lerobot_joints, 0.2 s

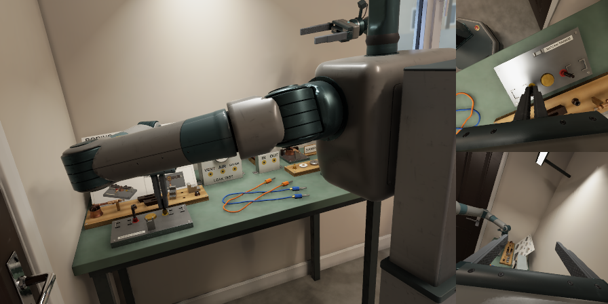R joints 58 40 6 111 -71 82 -25, 549 -246 562, 34 94 -7, 91 -30 28, 128. L joints 71 65 -77 105 -99 87 -167, 557 423 62, 0 0 -100, 44 90 0, 8. Torso joints 740. Base. Camera -408 618 546, 85 -41 -32, -46 -88 -10
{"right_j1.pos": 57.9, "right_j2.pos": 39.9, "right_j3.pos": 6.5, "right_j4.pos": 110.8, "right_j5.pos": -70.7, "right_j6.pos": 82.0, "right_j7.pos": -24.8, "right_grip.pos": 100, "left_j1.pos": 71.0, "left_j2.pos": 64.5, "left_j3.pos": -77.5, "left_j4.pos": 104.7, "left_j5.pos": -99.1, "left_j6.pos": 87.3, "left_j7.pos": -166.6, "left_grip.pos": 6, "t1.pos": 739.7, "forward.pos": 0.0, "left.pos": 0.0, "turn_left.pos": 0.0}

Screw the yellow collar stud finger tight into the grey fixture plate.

{"right_j1.pos": 57.9, "right_j2.pos": 39.9, "right_j3.pos": 6.5, "right_j4.pos": 110.8, "right_j5.pos": -70.7, "right_j6.pos": 82.0, "right_j7.pos": -24.7, "right_grip.pos": 100, "left_j1.pos": 70.8, "left_j2.pos": 64.5, "left_j3.pos": -77.6, "left_j4.pos": 104.7, "left_j5.pos": -99.2, "left_j6.pos": 87.1, "left_j7.pos": -166.6, "left_grip.pos": 15, "t1.pos": 739.5, "forward.pos": 0.1, "left.pos": 0.0, "turn_left.pos": 0.0}
